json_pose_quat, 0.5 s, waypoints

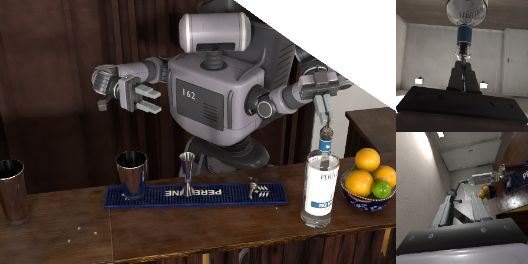R 515 135 270, -2 100 1, 1 1 -100, 38. L 391 615 331, 57 63 -53, -70 71 9, 8. Camera 1550 1139 1061, -66 -54 -53, -63 78 -1
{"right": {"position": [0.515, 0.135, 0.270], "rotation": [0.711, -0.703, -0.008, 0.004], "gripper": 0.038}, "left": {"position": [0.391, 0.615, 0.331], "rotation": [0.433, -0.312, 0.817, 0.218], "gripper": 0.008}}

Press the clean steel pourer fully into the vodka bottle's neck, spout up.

{"right": {"position": [0.518, 0.138, 0.268], "rotation": [0.710, -0.704, -0.007, 0.005]}, "left": {"position": [0.394, 0.618, 0.328], "rotation": [0.435, -0.312, 0.816, 0.218], "gripper": 0.000}}
